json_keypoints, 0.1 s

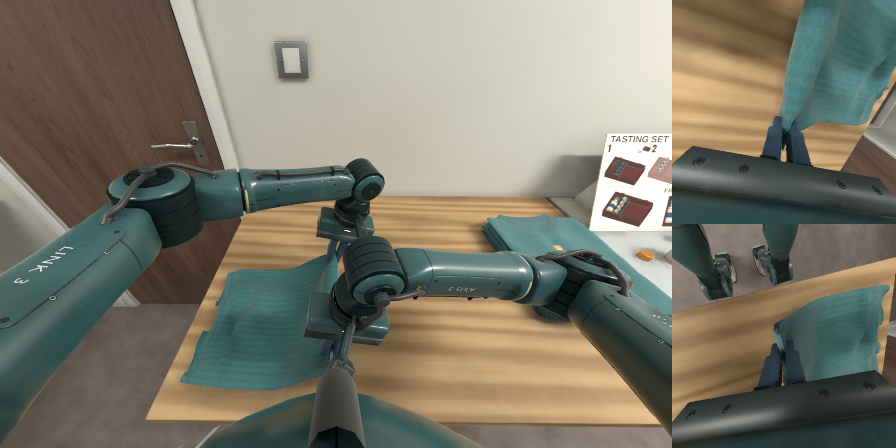R 291 10 106, 0 25 -97, 1 97 25, 7. L 493 7 108, 1 26 -97, 0 97 26, 8. Base. Head 0 40. Camera 114 0 525, 77 0 -64, 0 -100 0
{"right": {"points": [291.3, -19.3, 222.6, 291.0, -3.0, 102.9, 291.2, 23.4, 109.6]}, "left": {"points": [492.8, -24.1, 223.5, 493.4, 20.3, 111.2, 493.5, -6.7, 104.0]}, "base": [0.0, 0.0, 0.000], "head": [0.002, 0.699]}

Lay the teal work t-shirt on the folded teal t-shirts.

{"right": {"points": [291.0, -10.9, 242.1, 290.9, 4.6, 122.5, 291.1, 28.3, 128.1]}, "left": {"points": [493.3, -16.1, 243.7, 492.9, 25.0, 130.2, 493.0, 0.4, 124.2]}, "base": [0.0, 0.2, 0.000]}
